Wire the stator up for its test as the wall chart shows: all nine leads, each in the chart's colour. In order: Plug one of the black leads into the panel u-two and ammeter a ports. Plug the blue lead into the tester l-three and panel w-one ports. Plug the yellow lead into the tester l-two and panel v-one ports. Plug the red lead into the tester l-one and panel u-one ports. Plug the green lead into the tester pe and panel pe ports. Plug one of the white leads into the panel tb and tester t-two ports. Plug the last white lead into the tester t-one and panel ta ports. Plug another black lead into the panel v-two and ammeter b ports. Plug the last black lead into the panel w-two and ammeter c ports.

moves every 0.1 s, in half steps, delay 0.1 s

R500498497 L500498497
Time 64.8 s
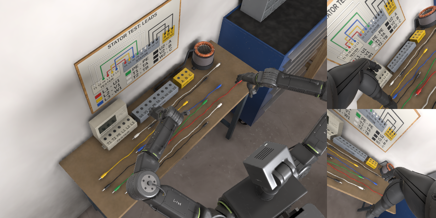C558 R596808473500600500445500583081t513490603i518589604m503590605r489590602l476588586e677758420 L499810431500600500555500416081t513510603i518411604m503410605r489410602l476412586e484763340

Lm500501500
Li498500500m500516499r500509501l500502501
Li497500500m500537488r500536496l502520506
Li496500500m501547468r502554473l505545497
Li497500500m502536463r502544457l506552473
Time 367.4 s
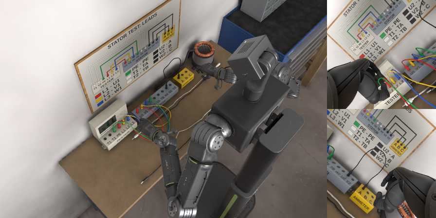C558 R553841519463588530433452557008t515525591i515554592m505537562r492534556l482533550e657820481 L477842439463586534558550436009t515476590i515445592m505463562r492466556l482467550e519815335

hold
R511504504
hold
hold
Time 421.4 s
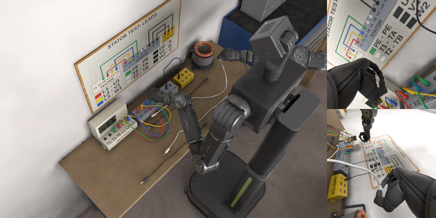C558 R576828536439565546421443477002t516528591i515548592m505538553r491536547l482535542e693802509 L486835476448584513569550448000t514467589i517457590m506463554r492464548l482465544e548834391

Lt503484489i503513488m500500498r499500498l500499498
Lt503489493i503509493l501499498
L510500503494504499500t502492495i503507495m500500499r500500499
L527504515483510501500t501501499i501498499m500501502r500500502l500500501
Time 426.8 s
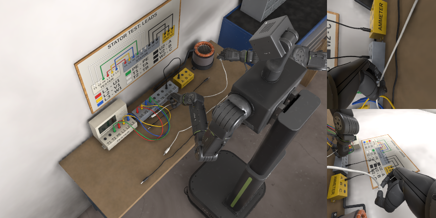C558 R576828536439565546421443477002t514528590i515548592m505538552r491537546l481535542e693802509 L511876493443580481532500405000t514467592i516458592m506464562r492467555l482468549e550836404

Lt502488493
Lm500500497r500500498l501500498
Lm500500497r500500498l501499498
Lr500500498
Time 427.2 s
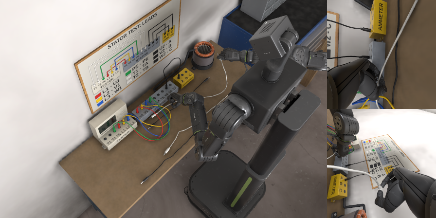C558 R576828536439565546421443477002t514528590i515548592m505538552r491537546l481535542e693802509 L511876493443580481532500405000t514466590i516459591m506464558r492466552l482467547e550836404

Lm500500497r500500498l500500498
Lr500500498l500500498
Lm500500497r500500498
Lm500499498r500499498
Ll500499499
hold
Lm500499499r500499499
Ll500499499
hold
Lr500499499
hold
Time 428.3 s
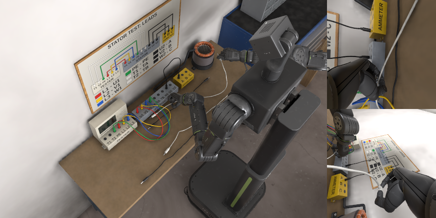C558 R576828536439565546421443477002t514528590i515548592m505538552r491537546l482535542e693802509 L511876493443580481532500405000t514466590i516459591m506462552r492464547l482465543e550836404

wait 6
Rt503513493
hold
hold
hold
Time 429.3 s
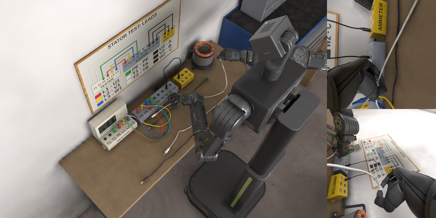C558 R576828536439565546421443477003t515528590i515548592m505538552r491537546l481535542e693802509 L511876493443580481532500405000t514466590i516459591m506462552r492464547l482465543e550836404

hold
hold
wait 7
R504498499502502499500
R521498511505512494500
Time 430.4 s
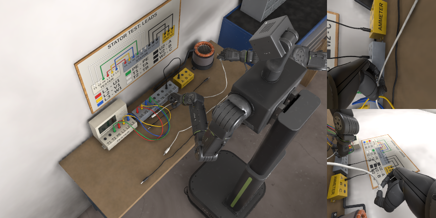C558 R576828536439565546421443477003t515528591i515548592m505538552r491537546l481535542e693802509 L511876493443580481532500405000t514466590i516459591m506462552r492464547l482465543e550836404

R540500525510524487500
R553500535514530482500
R557500537516534478500t502516491i503486490m500500501r500500501 L500496497
R558500539516534478500t502518489i504484488 L507482499500506497500
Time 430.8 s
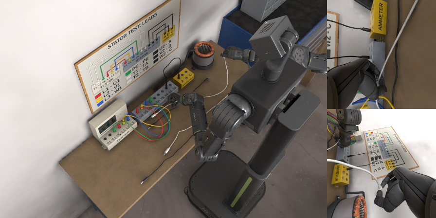C558 R583828541452566557414450485003t515528591i515548592m505538552r491537546l481535542e696802504 L511876493443580481532500405000t514466590i516459591m506462552r492464547l482465543e550836404

R556500540516536478500t502520488i504482487 L513466500500512497500
R556500540515536481500t503522486i505480485 L518456501500516497500e479496486
R556500540515536481500t503524484i505479483 L520452503500518497500e477496487
R557502542516534478500t503525483i506478482 L520452503500518497500
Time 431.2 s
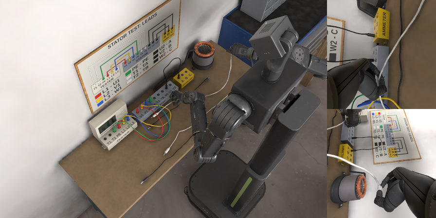C558 R593828549471566570408461498002t516528591i515548592m505538553r491537547l482535542e697803496 L513871494443580485526500403000t514466590i516459591m506462552r492464547l482465543e548836403

R557502542516534478500 L521454501499518496500
R557502544516534478500 L526458500499518496500
R557502547514536479500 L531462501499518496500
R554502550513534480500 L538468501502518496500
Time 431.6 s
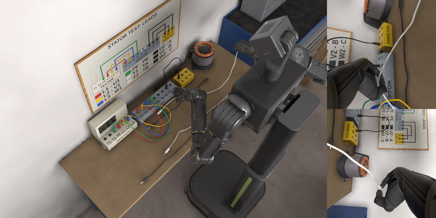C558 R604829557495561579405473514002t516529591i515548592m505538553r491537547l482535542e697806490 L517863494443582491515499401000t514466590i516459591m506462552r492464547l482465543e545835401

R552502551510530480500 L543472500502518496500
R548500552508526481500 L544476499500518497500
R542500551505522484500 L547480499500518497500
R538502552502520486500e494500532 L549486498500516497500
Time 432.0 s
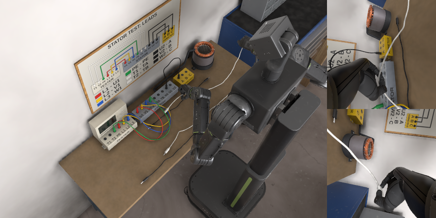C558 R615829568519554582407484532002t516529592i515548592m505538553r491537547l482535542e694809489 L526857495444583499502500400000t514466590i516459591m506462552r492464547l482465543e545835400

R535502551500518487500e495496536 L550492496499514496500
R533500553501516489500e495496536 L548498493499512496500
R533500553501516489500e494496535 L548508493499510496500
R533500553500516487500 L544516491502506496500
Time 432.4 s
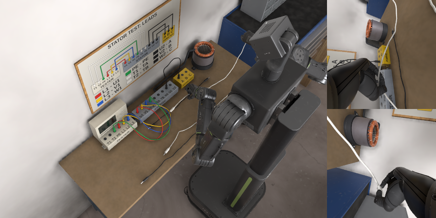C558 R622829578532552579410491542002t516529592i515548592m505538553r491537547l482535542e694808495 L535856495446584503493499400000t514466590i516459591m506462552r492464547l482465543e546835399

R535500551500516487500t502525481 L543522490502504496500
R535500551500516487500 L541526488499502496500
R532500548501516489500 L541526488499502496500
R520500533501512492500 L541528488499502496500
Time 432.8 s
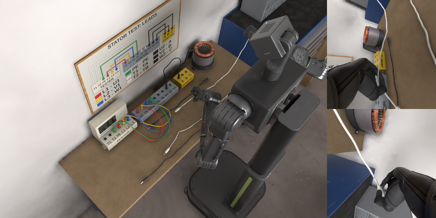C558 R629830587544549575414498551002t516529592i515548592m505538553r491537547l482535542e692808502 L543860493448585505490500400000t514466590i516459591m506462552r492464547l482465543e550836396

R508498514 L540528489500502497500
R503498500 L539530488500502497500
L537532489500502497500
L531534488500502497500
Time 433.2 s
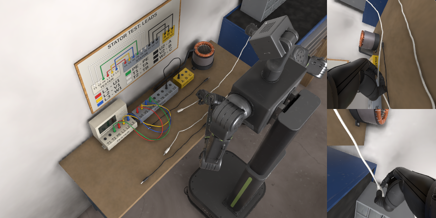C558 R631830591548548574416500555002t516529592i515548592m505538553r491537547l482535542e691808504 L549865492450586505489500401000t514466590i516459591m506462552r492464547l482465543e554836394

L527536489
L524538489
L523540490
L521540491
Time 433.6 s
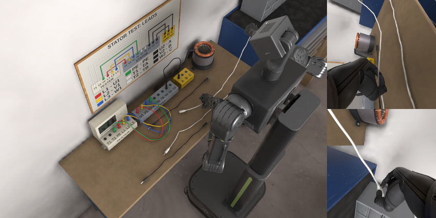C558 R631830591548548574416500554002t516529592i515548592m505538553r491537547l482535542e691808504 L555872490451587505489500401000t514466590i516459591m506462552r492464547l482465543e558836392

L520538490
L514524492
L506510495
hold
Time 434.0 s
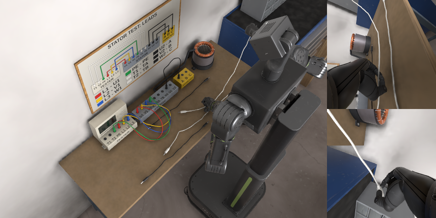C558 R631830591548548574416500554002t516529592i515548592m505538553r491537547l482535542e691808504 L558879489451587505489500401000t514466590i516459591m506462552r492464547l482465543e560836391

hold
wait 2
R498498497
hold
hold
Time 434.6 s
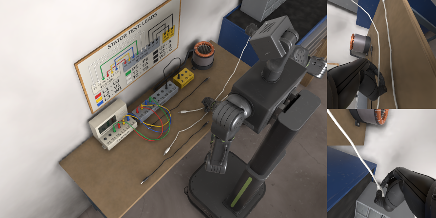C558 R631830591548548574416500554002t516529592i515548592m505538553r491537547l482535542e691808504 L559879489451587506489500401000t514466590i516459591m506462552r492464547l482465543e560836391

Rt502525480i505478483
hold
hold
hold
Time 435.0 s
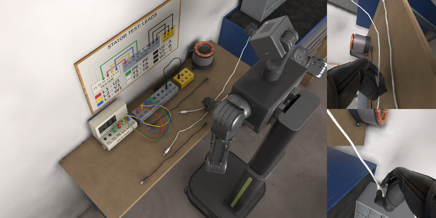C558 R631830591548548574416500554002t515529592i515548592m505538553r491537547l482535542e691808504 L559879489451587506489500401000t514466590i516459591m506462552r492464547l482465543e560836391

Rt503524481i505477481
hold
hold
hold
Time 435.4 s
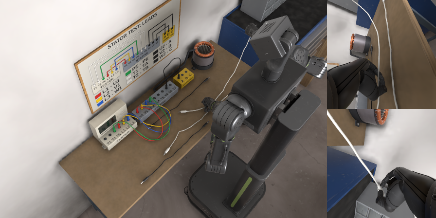C558 R631830591548548574416500554001t513530591i515549594m505538553r491537547l482535542e691808504 L559879489451587506489500401000t514466590i516459591m506462552r492464547l482465543e560836391

hold
Ri505476479
hold
hold
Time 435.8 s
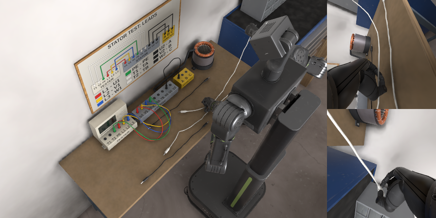C558 R631830591548548574416500554001t513530591i515549594m505538553r491537547l482535542e691808504 L559879489451587506489500401000t514466590i516459591m506462552r492464547l482465543e560836391

hold
hold
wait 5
Rt505523482
hold
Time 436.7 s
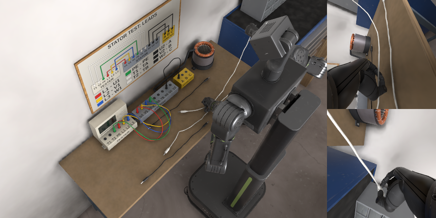C558 R631830591548548574416500554001t513530591i516549594m505538553r491537547l482535542e691808504 L559879489451587506489500401000t514466590i516459591m506462552r492464547l482465543e560836391

hold
hold
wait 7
R487516480497496502500 L500502500
R475534464491492505500t505520486i505478482 L500502503t501494496i501505495m500500501r499500501l500500501
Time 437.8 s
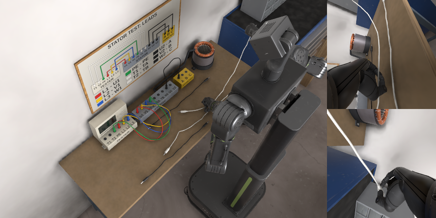C558 R631830591548548574416500554001t513530591i516549594m505538553r491537547l482535542e691808504 L559879489451587506489500401000t514466590i516459591m506462552r492464547l482465543e560836391

R468546452488490507500t504518488i504480484 L498504504t500507500i499491500m499501505r500501503l501502502
R466548450486490508500t504517489i504481486 L496500505t499519500i497478500m499502507r500502507l501502504
R466548450486492508500t503516490i504483487 L496486505t499520502i496478501m500501506r500501504l501502506
R466548450486492508500t503515491i503483488 L494468505i497484500m500500505
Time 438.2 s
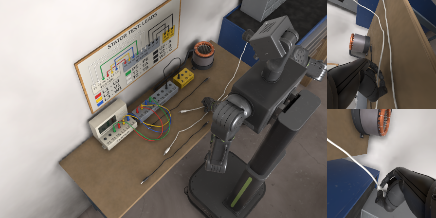C558 R626836585543553573414500551001t514530591i515549593m505538553r491537547l482535542e690810501 L558879490451587505489500401000t514468590i517455591m505463555r492465549l482466544e560836392

R466548450486490508500t503515491i504484489 L492456503t500507500m500500504r500500502l500500503
R466548450486490508500i503485489 L491452502r500501502
R466548450486490508500t502514492i503486490 L491452502t500501499m500500501r500500502
R469544453486492508500 L491456502r500500502
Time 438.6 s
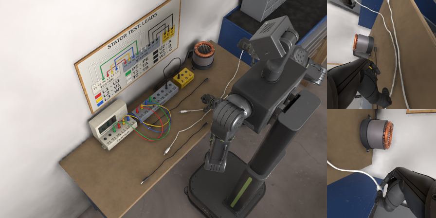C558 R619847575535562570411500545002t514529591i515548593m505538553r491537547l482535542e689813497 L557873491451587506488500401025t513487591i513435591m505464562r492466554l482467549e560836393

R479530466 L493470501r500500501
R489514483495496504500
Ri503487491
hold
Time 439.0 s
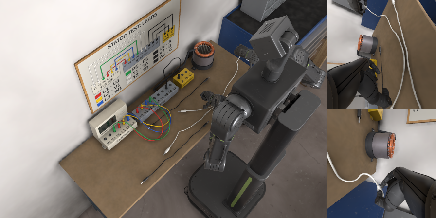C558 R615853569530567567409499542002t514528591i515548593m505538553r491537547l482535542e687815494 L556867491451587506488500401025t513487591i513435591m505464562r492466555l482467550e559836394

hold
hold
hold
R494520505496498501500 L481502495501494507500t501495500i501505500
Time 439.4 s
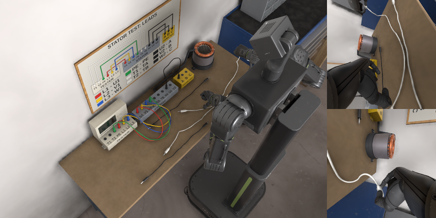C558 R615853569530568567409499541002t514529591i515548593m505538553r491537547l482535542e688815494 L556867491451587506488500401025t513487591i513435591m505464562r492466555l482467550e559836394

R487544513491494502500e492500526 L461508489501488514500t501489500i501511501e493500498
R482558519488492504500 L447512488500482520500t500496500i500501500e493500498
R480562520486490505500 L445512487500482520500t500496498i500504498m500500498r500500499l500500499
R480562520486490505500 L446510489500482520500t500502500i501504500m500499500r500500501l500500501
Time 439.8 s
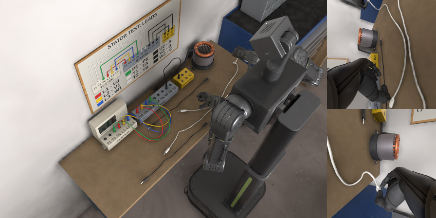C558 R613860571527571565408500539001t514529591i515547592m505538553r491537547l482535542e686815497 L551868490444583502495499400014t514480591i514442592m505464562r492466555l482467550e558836393

R482560519488490504500 L447512488500482520500t501498500i501505500m500500501r500500501
R485554514490492503500 L449514486501484517500i500504501m500500501r500500501l500500501
R489548509491494502500 L450516488501486514500t500497500
R492540503t501509495i502491495 L453518488500490510500t500497500i500501500
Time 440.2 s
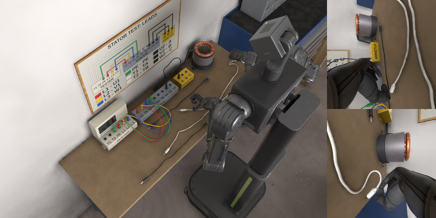C558 R609872575521577560406500533000t515534589i516543589m505538553r491537547l482535542e683817503 L539870488434575495507500400012t514478590i515445592m505463562r492466556l482467550e558836393

R496534501 L457522490501494507500t500497499i501504498r500500499l500500499
R498532497 L460524491t501493497i502508496m500500497r500500497l500500498
R500528497t501510495i502491495 L465524491500498503500t500501500i500501500m500500501r500500499l501500500
R500518497t501510494i502490494 L477514493t500501501i499497502m500500501r500500501l500500501
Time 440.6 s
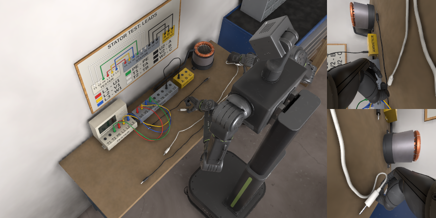C558 R609878575521578559405500532000t515534589i516542590m505538553r491537547l482535542e680819504 L532874487432573493511500401006t515475589i516449590m505463562r492466555l482467550e556836392

L489506496l500500501
Rt501511494
Ri502490494
hold
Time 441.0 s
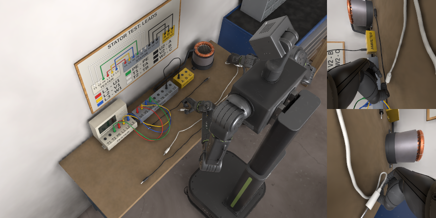C558 R609881575521578559405500532000t515534590i516542590m505538553r491537547l482535542e679820503 L529876486431572492511500401008t515476590i515446592m505463563r492466556l482467550e554836392

Ri502489493
Rt501512493
Rt501511493i502490493
Rt501505497i501497497m500499503r500500501l500500501
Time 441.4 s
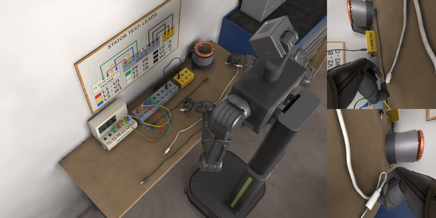C558 R609881575521578559405500532000t515534590i516542591m505538553r491537547l482535542e679820503 L529876486431572492511500401008t515476590i515446592m505463563r492466556l482467550e554836392

R500498500t500495500i499508500m500500505r500498505l501498504
Rt499489501i498514501m500499508l501498506
R500496500i498514501
R500488497i498511501m500500504l500499503
